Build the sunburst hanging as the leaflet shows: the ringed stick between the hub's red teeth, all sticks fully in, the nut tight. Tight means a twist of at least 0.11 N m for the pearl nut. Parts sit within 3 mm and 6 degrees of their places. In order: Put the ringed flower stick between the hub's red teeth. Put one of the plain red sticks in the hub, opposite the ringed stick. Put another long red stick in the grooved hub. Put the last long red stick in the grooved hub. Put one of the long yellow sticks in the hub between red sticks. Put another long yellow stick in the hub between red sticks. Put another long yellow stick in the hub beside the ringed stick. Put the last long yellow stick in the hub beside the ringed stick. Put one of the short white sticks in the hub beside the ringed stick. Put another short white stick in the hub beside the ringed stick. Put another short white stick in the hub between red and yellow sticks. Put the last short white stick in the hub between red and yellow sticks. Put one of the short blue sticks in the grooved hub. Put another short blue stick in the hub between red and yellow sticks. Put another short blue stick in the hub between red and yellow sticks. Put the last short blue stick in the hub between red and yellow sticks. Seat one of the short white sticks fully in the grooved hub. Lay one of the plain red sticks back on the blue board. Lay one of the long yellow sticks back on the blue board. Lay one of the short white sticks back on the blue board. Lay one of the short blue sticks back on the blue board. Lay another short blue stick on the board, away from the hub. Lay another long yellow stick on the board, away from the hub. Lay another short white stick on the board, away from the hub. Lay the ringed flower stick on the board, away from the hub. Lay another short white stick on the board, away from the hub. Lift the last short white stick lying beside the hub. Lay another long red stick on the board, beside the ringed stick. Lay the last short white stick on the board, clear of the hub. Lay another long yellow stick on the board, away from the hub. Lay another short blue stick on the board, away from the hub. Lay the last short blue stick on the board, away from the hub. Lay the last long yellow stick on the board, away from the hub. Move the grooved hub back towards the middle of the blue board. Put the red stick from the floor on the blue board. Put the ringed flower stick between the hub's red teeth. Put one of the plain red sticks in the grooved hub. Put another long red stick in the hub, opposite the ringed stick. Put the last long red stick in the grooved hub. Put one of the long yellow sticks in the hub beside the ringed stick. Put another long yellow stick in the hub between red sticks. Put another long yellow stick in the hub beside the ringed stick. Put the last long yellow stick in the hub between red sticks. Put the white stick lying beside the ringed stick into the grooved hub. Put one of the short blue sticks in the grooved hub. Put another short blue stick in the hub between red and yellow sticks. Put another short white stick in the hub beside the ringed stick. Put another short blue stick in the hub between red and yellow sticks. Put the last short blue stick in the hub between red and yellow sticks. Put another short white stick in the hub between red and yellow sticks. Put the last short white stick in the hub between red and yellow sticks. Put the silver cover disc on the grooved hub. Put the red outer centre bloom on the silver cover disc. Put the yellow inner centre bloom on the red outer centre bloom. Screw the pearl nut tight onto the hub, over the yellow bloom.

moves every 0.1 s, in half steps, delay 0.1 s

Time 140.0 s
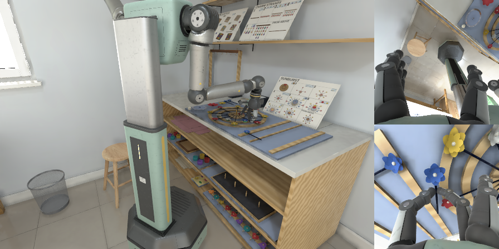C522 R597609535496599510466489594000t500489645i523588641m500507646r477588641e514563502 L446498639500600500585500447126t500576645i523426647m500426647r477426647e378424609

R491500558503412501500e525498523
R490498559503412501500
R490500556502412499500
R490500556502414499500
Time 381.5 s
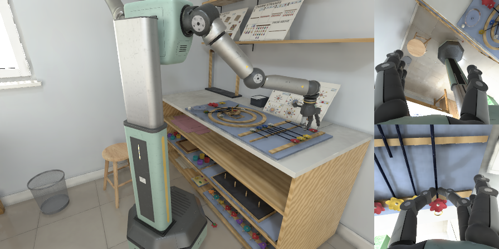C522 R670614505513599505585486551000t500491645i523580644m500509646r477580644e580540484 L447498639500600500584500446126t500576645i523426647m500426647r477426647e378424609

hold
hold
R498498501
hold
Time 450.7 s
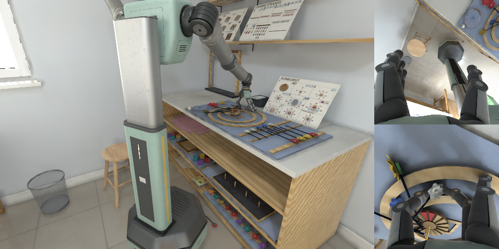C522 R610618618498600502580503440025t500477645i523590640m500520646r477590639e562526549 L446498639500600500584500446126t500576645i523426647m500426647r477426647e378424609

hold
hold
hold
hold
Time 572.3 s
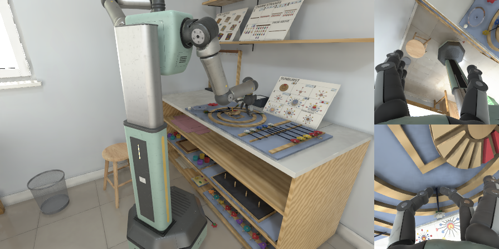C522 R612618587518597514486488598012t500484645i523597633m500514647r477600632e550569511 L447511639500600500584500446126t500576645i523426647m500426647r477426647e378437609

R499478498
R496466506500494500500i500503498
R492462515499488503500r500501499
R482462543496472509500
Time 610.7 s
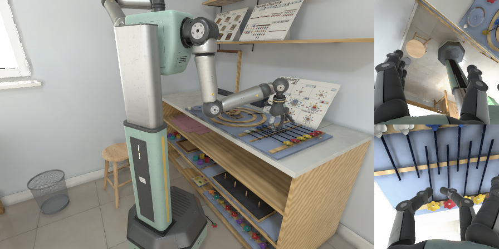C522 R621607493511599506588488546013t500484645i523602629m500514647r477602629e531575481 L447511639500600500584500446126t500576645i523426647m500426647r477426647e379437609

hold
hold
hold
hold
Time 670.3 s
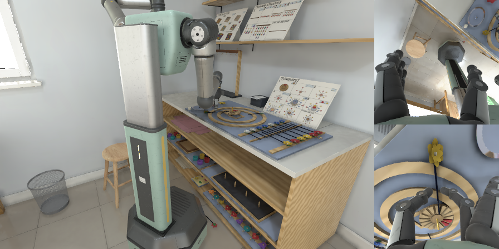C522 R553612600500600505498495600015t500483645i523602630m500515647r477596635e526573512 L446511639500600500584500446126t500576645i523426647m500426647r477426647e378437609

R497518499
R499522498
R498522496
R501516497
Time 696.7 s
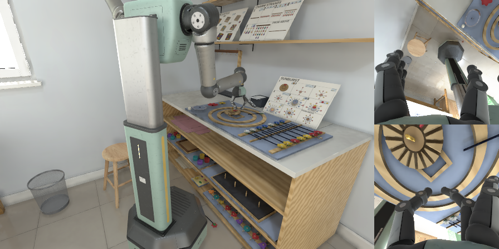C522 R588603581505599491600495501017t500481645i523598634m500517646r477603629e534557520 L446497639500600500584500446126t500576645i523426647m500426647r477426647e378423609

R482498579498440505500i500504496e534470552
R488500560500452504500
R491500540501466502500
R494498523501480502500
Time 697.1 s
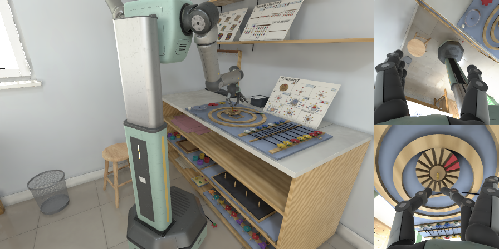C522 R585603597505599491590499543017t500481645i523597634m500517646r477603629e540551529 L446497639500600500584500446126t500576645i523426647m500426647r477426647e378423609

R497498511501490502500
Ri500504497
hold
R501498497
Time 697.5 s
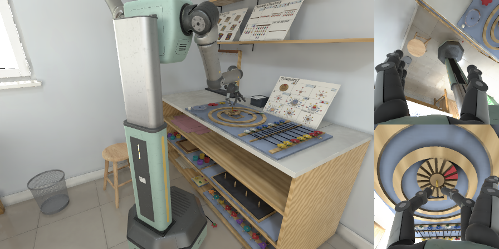C522 R584603600505599491587500549017t500481645i523598633m500517646r477603629e540550530 L446497639500600500584500446126t500576645i523426647m500426647r477426647e378423609

Ri500504496
hold
Ri500504497
hold
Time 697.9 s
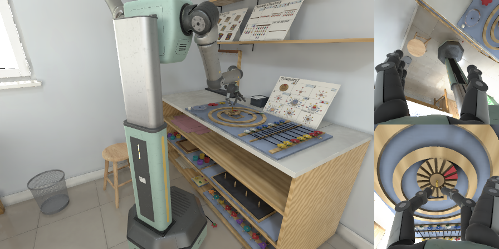C522 R584603600505599491587500549017t500481645i523599632m500517646r477603629e540550530 L446497639500600500584500446126t500576645i523426647m500426647r477426647e378423609

hold
Ri500501499
hold
R501498497
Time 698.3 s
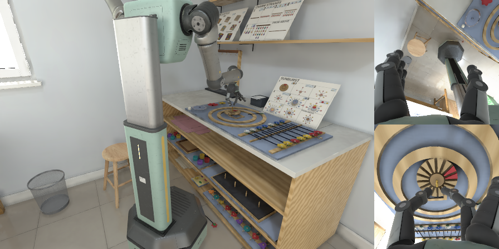C522 R584603600505599491587500549017t500481645i523603629m500517646r477603629e540550530 L446497639500600500584500446126t500576645i523426647m500426647r477426647e378423609

hold
hold
hold
hold
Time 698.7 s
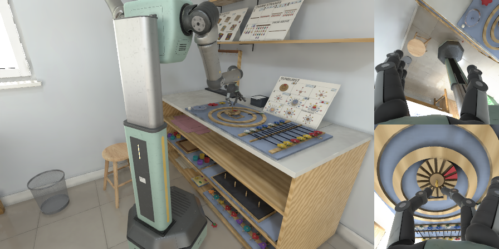C522 R584603600505599491587500549017t500481645i523602629m500517646r477603629e540550530 L446497639500600500584500446126t500576645i523426647m500426647r477426647e378423609

hold
hold
hold
hold
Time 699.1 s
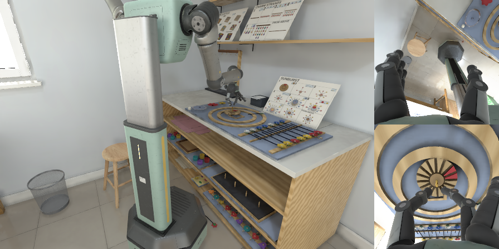C522 R584603600505599491587500549017t500481645i523602629m500517646r477603629e540550530 L446497639500600500584500446126t500576645i523426647m500426647r477426647e378423609

hold
hold
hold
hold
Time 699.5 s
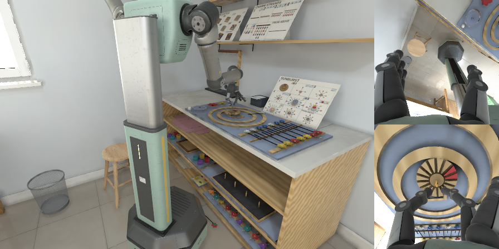C522 R584603600505599491587500549017t500481645i523602629m500517646r477603629e540550530 L446497639500600500584500446126t500576645i523426647m500426647r477426647e378423609

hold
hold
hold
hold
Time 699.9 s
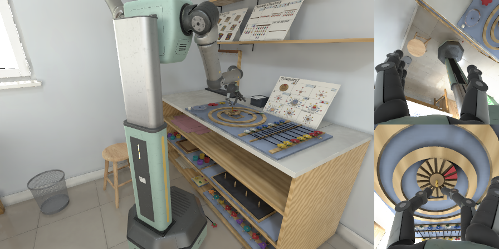C522 R584603600505599491587500549017t500481645i523602629m500517646r477603629e540550530 L446497639500600500584500446126t500576645i523426647m500426647r477426647e378423609

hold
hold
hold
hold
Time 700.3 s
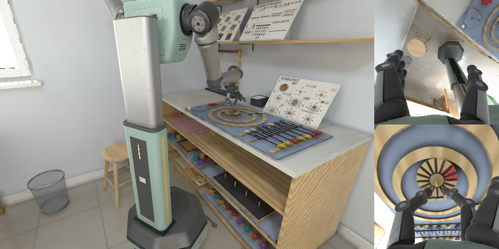C522 R584603600505599491587500549017t500481645i523602629m500517646r477603629e540550530 L446497639500600500584500446126t500576645i523426647m500426647r477426647e378423609

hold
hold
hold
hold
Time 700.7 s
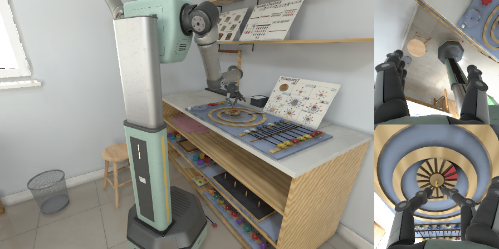C522 R584603600505599491587500549017t500481645i523602629m500517646r477603629e540550530 L446497639500600500584500446126t500576645i523426647m500426647r477426647e378423609

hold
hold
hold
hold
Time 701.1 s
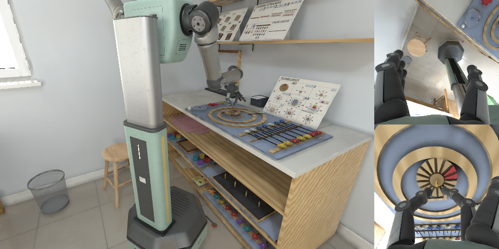C522 R584603600505599491587500549017t500481645i523602629m500517646r477603629e540550530 L446497639500600500584500446126t500576645i523426647m500426647r477426647e378423609

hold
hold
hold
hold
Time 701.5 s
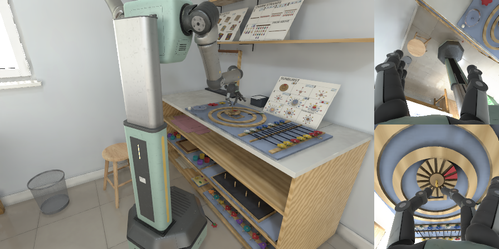C522 R584603600505599491587500549017t500481645i523602629m500517646r477603629e540550530 L446497639500600500584500446126t500576645i523426647m500426647r477426647e378423609

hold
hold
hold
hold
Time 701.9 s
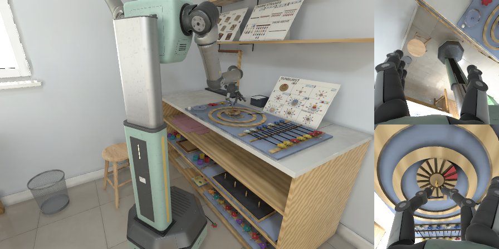C522 R584603600505599491587500549017t500481645i523602629m500517646r477603629e540550530 L446497639500600500584500446126t500576645i523426647m500426647r477426647e378423609

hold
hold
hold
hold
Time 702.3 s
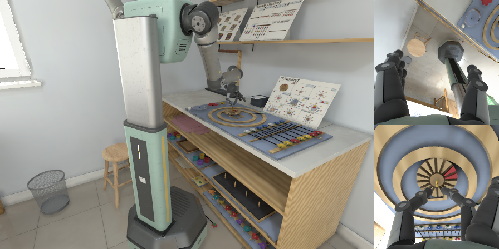C522 R584603600505599491587500549017t500481645i523602629m500517646r477603629e540550530 L446497639500600500584500446126t500576645i523426647m500426647r477426647e378423609

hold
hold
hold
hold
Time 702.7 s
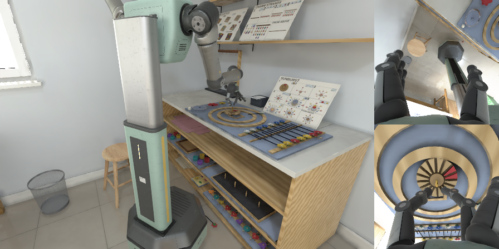C522 R584603600505599491587500549017t500481645i523602629m500517646r477603629e540550530 L446497639500600500584500446126t500576645i523426647m500426647r477426647e378423609

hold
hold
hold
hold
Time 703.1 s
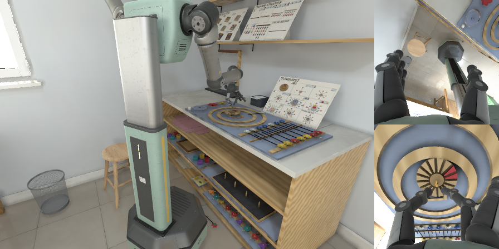C522 R584603600505599491587500549017t500481645i523602629m500517646r477603629e540550530 L446497639500600500584500446126t500576645i523426647m500426647r477426647e378423609

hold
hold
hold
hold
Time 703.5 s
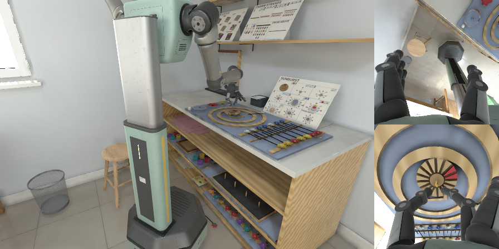C522 R584603600505599491587500549017t500481645i523602629m500517646r477603629e540550530 L446497639500600500584500446126t500576645i523426647m500426647r477426647e378423609

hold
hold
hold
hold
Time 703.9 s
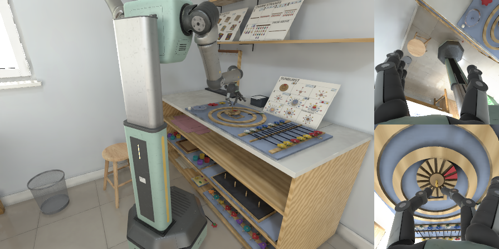C522 R584603600505599491587500549017t500481645i523602629m500517646r477603629e540550530 L446497639500600500584500446126t500576645i523426647m500426647r477426647e378423609

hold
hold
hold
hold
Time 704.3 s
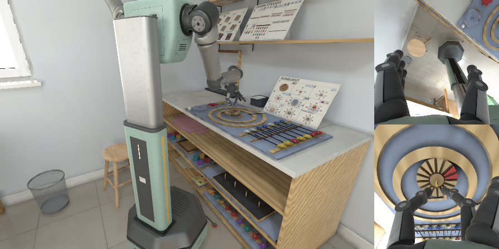C522 R584603600505599491587500549017t500481645i523602629m500517646r477603629e540550530 L446497639500600500584500446126t500576645i523426647m500426647r477426647e378423609

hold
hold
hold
R500502496
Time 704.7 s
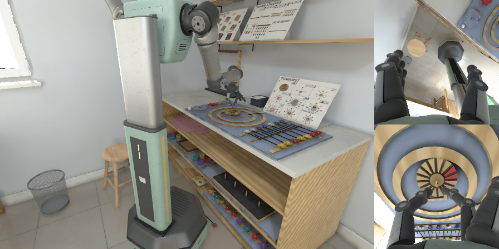C522 R584603600505599491587500549017t500481645i523602629m500517646r477603629e540550530 L446497639500600500584500446126t500576645i523426647m500426647r477426647e378423609

R502508495
R502516495
R502522495502500499500
R501526493
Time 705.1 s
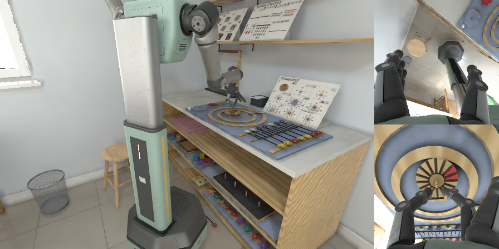C522 R584606600505599491587500549017t500481645i523602629m500517646r477603629e542551529 L446497639500600500584500446126t500576645i523426647m500426647r477426647e378423609

R501524493
R502518495503500501500
R501512497
R501508497502500499500
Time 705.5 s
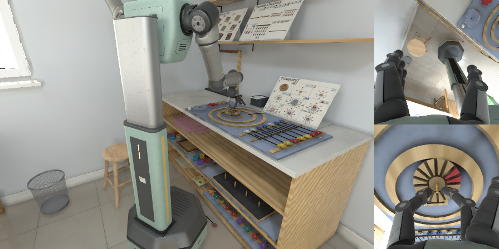C522 R585611599505600492587499549017t500481645i523602629m500517646r477603629e544551526 L446497639500600500584500446126t500576645i523426647m500426647r477426647e378423609

hold
hold
hold
hold
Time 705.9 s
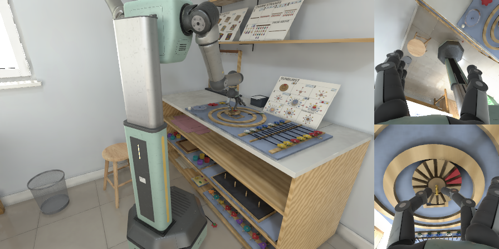C522 R585612599506600492587499549017t500481645i523602629m500517646r477603629e544551526 L446497639500600500584500446126t500576645i523426647m500426647r477426647e378423609

hold
hold
hold
hold
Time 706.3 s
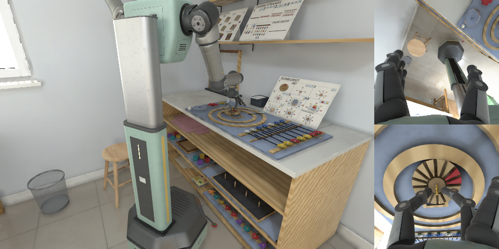C522 R585612599506600493587499549017t500481645i523602629m500517646r477603629e544551526 L446497639500600500584500446126t500576645i523426647m500426647r477426647e378423609

hold
hold
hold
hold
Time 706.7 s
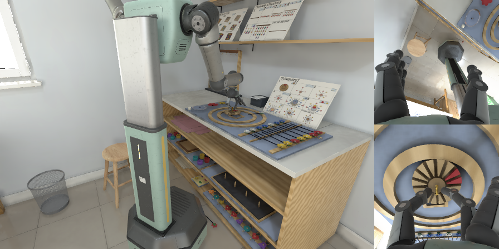C522 R585612599506600493587499549017t500481645i523602629m500517646r477603629e544551526 L446497639500600500584500446126t500576645i523426647m500426647r477426647e378423609

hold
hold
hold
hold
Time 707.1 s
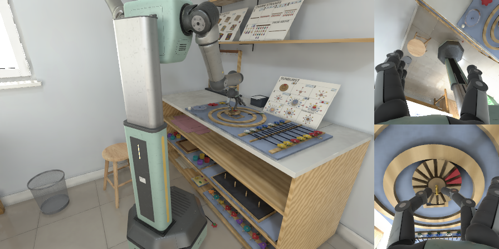C522 R585612599506600493587499549017t500481645i523602629m500517646r477603629e544551526 L446497639500600500584500446126t500576645i523426647m500426647r477426647e378423609

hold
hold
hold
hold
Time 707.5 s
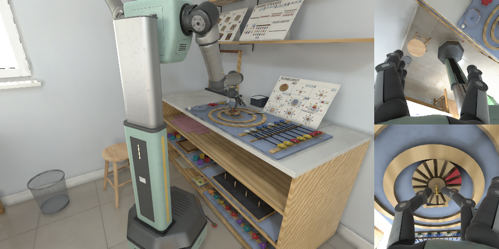C522 R585612599506600493587499549017t500481645i523602629m500517646r477603629e544551526 L446497639500600500584500446126t500576645i523426647m500426647r477426647e378423609

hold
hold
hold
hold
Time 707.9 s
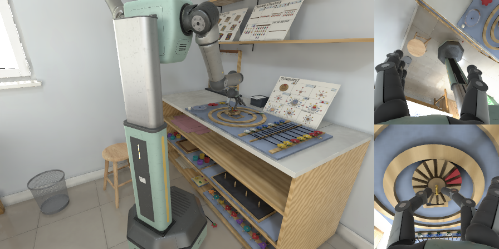C522 R585612599506600493587499549017t500481645i523602629m500517646r477603629e544551526 L446497639500600500584500446126t500576645i523426647m500426647r477426647e378423609

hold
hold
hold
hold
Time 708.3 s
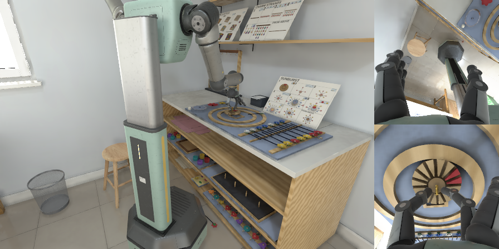C522 R585612599506600493587499549017t500481645i523602629m500517646r477603629e544551526 L446497639500600500584500446126t500576645i523426647m500426647r477426647e378423609

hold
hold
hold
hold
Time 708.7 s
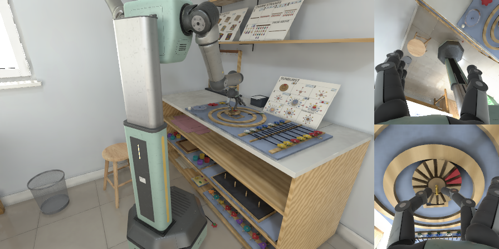C522 R585612599506600493587499549017t500481645i523602629m500517646r477603629e544551526 L446497639500600500584500446126t500576645i523426647m500426647r477426647e378423609

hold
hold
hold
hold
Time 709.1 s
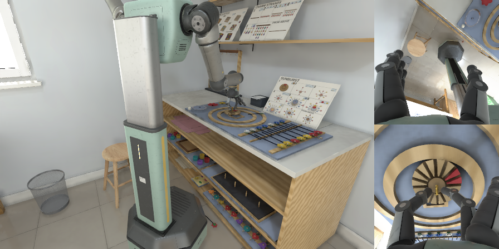C522 R585612599506600493587499549017t500481645i523602629m500517646r477603629e544551526 L446497639500600500584500446126t500576645i523426647m500426647r477426647e378423609

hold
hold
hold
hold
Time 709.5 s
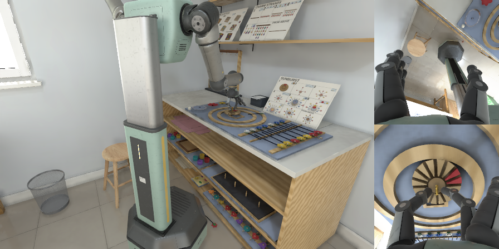C522 R585612599506600493587499549017t500481645i523602629m500517646r477603629e544551526 L446497639500600500584500446126t500576645i523426647m500426647r477426647e378423609

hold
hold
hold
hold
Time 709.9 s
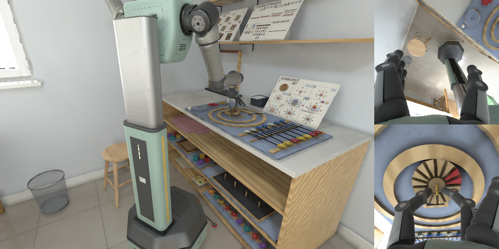C522 R585612599506600493587499549017t500481645i523602629m500517646r477603629e544551526 L446497639500600500584500446126t500576645i523426647m500426647r477426647e378423609

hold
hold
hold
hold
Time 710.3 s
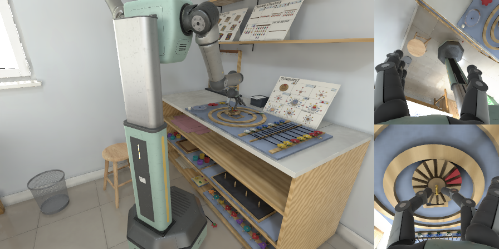C522 R585612599506600493587499549017t500481645i523602629m500517646r477603629e544551526 L446497639500600500584500446126t500576645i523426647m500426647r477426647e378423609

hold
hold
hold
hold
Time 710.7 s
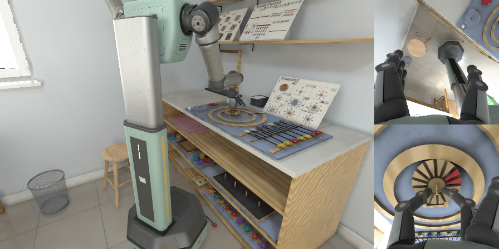C522 R585612599506600493587499549017t500481645i523602629m500517646r477603629e544551526 L446497639500600500584500446126t500576645i523426647m500426647r477426647e378423609

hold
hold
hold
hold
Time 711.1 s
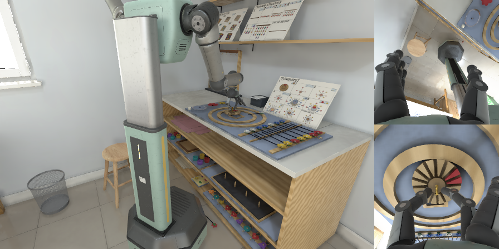C522 R585612599506600493587499549017t500481645i523602629m500517646r477603629e544551526 L446497639500600500584500446126t500576645i523426647m500426647r477426647e378423609

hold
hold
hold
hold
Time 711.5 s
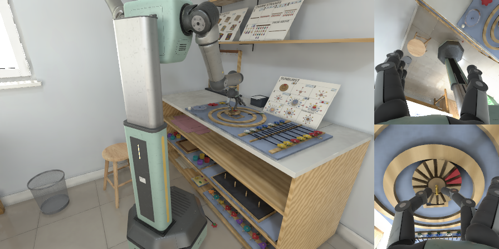C522 R585612599506600493587499549017t500481645i523602629m500517646r477603629e544551526 L446497639500600500584500446126t500576645i523426647m500426647r477426647e378423609

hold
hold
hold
Rt500503500m500498500
